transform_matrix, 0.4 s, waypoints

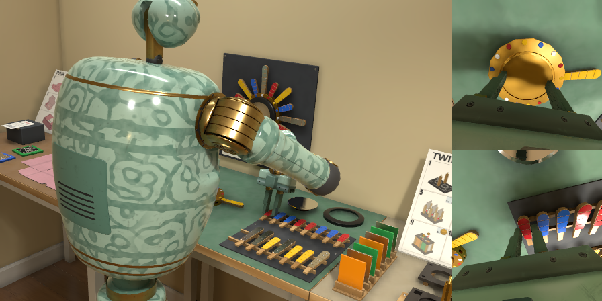R 466 -114 24, -25 0 -97, 1 -100 -1, 22. L 444 142 28, 0 0 -100, -9 -100 0, 81. Base. Camera -728 -812 667, 76 56 -31, 60 -80 5
right matrix: 0.967 0.013 -0.255 0.466 0.014 -1.000 0.002 -0.114 -0.255 -0.006 -0.967 0.024; gripper: 0.022
left matrix: 0.996 -0.089 0.004 0.444 -0.089 -0.996 0.001 0.142 0.004 -0.001 -1.000 0.028; gripper: 0.081
base: 0.000 0.000 0.000

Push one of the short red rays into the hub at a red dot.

right matrix: 0.967 0.013 -0.255 0.466 0.014 -1.000 0.002 -0.114 -0.255 -0.006 -0.967 0.032; gripper: 0.000
left matrix: 0.995 -0.096 0.004 0.443 -0.096 -0.995 0.009 0.142 0.003 -0.010 -1.000 0.027; gripper: 0.087
